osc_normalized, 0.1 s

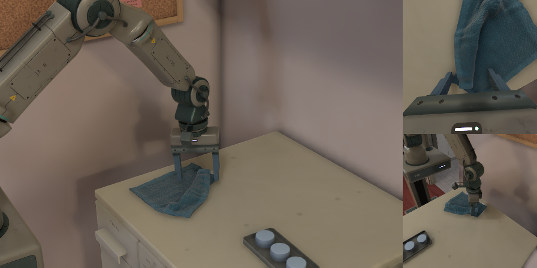R 613 31 27, 5 -3 -100, -80 59 -6, 78. Camera -118 -1184 836, 47 77 -44, 85 -53 -1

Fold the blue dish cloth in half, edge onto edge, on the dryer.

[0.000, -0.002, -0.005, 0.000, 0.000, 0.000, -0.42]
